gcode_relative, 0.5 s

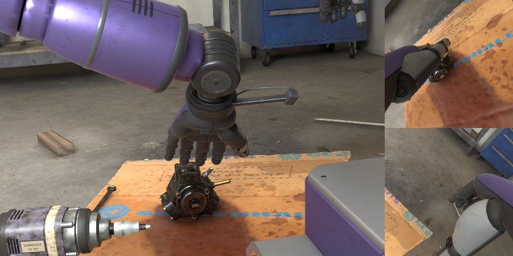R 878 -142 457, 0 0 -100, 100 0 0, 168, tips 26 -19 216, 37 183 218, 7 183 219, -22 184 213, -49 181 180. L 539 293 136, -7 8 -99, -99 8 8, 53, tips 97 -182 130, 47 -251 169, 9 -269 178, -31 -253 170, -70 -215 149. Camera -415 474 598, 95 -14 -30, -16 -98 -6

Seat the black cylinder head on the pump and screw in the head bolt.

T2 G91 G1 X-0.7 Y7.2 Z0.0 A0.0 B0.0 C0.0 S51.1
T2 M100 (middle) -0.7 2.1 2.2
